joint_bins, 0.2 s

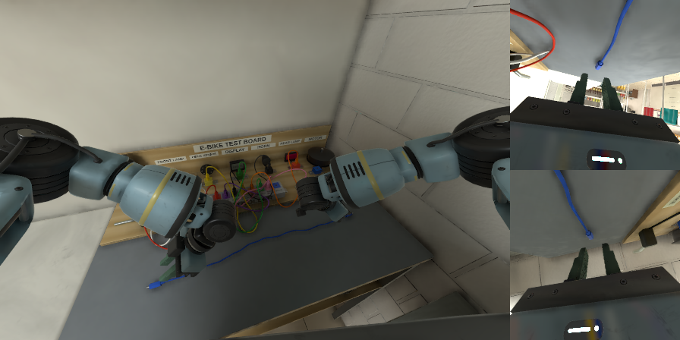R joints 118 29 -134 108 65 -95 -24, 473 -322 59, 24 -72 -65, 96 29 4, 27. L joints 114 14 -127 112 103 -101 20, 318 206 57, -19 72 -66, -96 -28 -3, 27. Torso joints 490. Base. Head -4 40. Camera 134 -5 524, 77 -5 -64, -7 -100 0

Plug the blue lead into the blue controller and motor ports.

117 131 132 129 115 119 126 63 122 124 123 128 124 128 127 62 128 128 128 128 128 128
